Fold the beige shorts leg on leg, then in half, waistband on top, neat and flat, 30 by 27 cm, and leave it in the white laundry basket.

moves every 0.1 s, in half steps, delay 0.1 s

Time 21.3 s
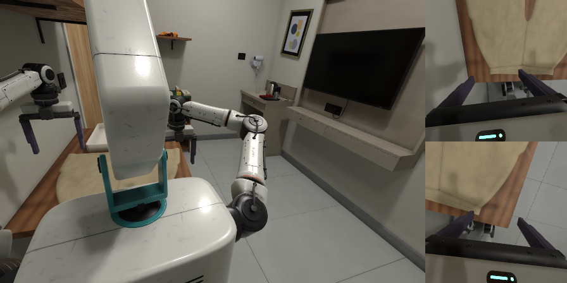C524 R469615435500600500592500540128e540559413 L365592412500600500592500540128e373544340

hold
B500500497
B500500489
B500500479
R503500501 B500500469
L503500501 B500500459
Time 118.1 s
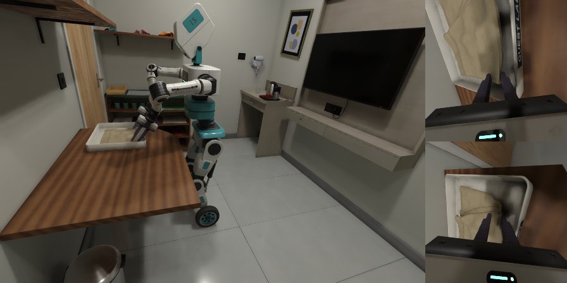C524 R364644596445582482578557525028e383544665 L380645545445582483578558524028e437550496

R516478505 L516476505
R519472506 L519470506
R522466509 L522466507
R525460510e504470503 L525462510
R530454510 L530456510
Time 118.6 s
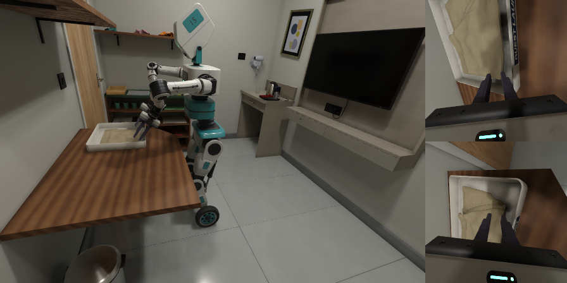C524 R368638598445582482578557525028e383540667 L384638547445582483578558524028e438546495

R534452510500500500512 L532450510500498500512
R536448513 L536446513
R537442515502500499537 L539442514500500500537e504460500
R539436514 L538438512
R539432511501500502540 L538434512499500498540
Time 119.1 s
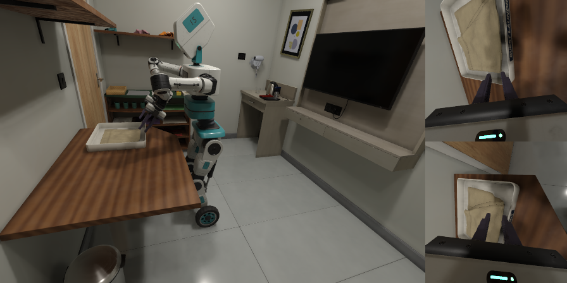C524 R378623601446582482578557525045e384530670 L394623550445582483578558525028e440538494

R537432510501502502530e512452505 L538432512499500498540
R533432512500502500540e518448509 L535430511500500500540
R527436509500500500533 L527436509500500500539
R521446505 L522446507
R513462503502500499500 L513464504
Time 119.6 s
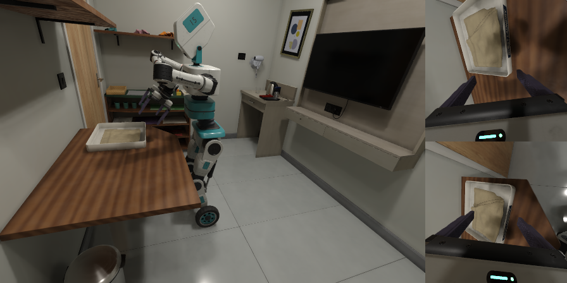C524 R388604604445582482578558525128e389517673 L404605553445582483578558525128e443526493

R507478501 L508478503
R502490499
L500498500
hold
hold
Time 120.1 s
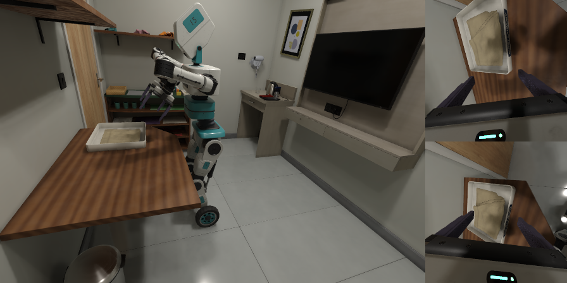C524 R390598604445582483578557525128e390514674 L406599554445582483578558525128e444522493

hold
hold
hold
hold
hold
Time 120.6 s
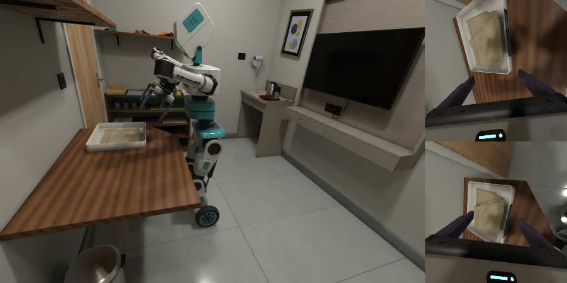C524 R389599604445582483578557525128e390514674 L406599554445582483578558525128e444522493

hold
hold
hold
hold
hold
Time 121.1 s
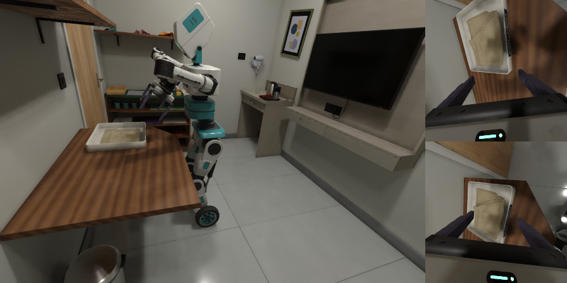C524 R389599604445582483578557525128e390514674 L406599554445582483578558525128e444522493

done
